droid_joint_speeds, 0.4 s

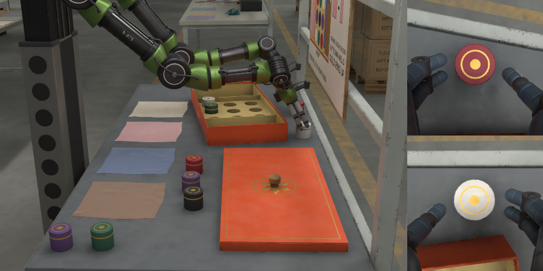R joints -15 40 54 41 -70 79, 760 25 861, 43 7 -90, 17 -99 0, 70, tips 0 -44 145, 12 43 146, -12 43 146. L joints 12 30 70 42 -78 76, 749 290 860, 46 8 -88, 17 -99 0, 66, tips 0 42 145, 12 -41 146, -12 -41 146. Torso joints 600. Base. Camera 656 -1844 1480, -12 93 -34, 99 12 -2

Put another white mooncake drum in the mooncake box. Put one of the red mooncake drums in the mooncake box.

[0.00, 0.08, -0.24, 0.04, 0.12, -0.11, 0.47, 0.000, 0.003, 0.000, 0.000, -0.003, 0.000, 0.000, -0.001, 0.000, 0.00, 0.04, -0.15, 0.02, 0.08, -0.08, 0.47, 0.000, 0.000, 0.000, 0.000, 0.000, 0.003, 0.000, 0.000, 0.003, 0.000, 0.000, 0.000, 0.000]
